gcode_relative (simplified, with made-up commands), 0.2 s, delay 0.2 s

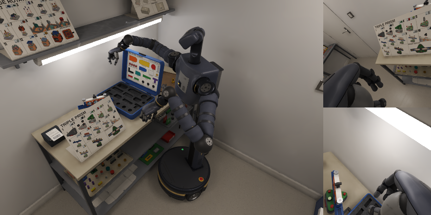R 496 -436 447, 20 11 -97, 75 -66 8, 9, tips 15 30 125, 16 63 125, 6 44 75, -10 40 66, -22 39 60. L 437 202 388, -1 0 -100, -94 34 1, 21, tips 15 -29 125, 24 -65 125, 7 -65 125, -10 -41 66, -21 -39 60. Base. Camera 726 1015 1192, -31 -70 -64, -92 39 2

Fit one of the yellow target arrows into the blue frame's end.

T1 G91 G1 X-1.9 Y0.4 Z0.3 A0.1 B-0.1 C0.0 S9.1
T2 G91 G1 X0.0 Y0.0 Z0.0 A0.0 B0.0 C0.0 S21.5
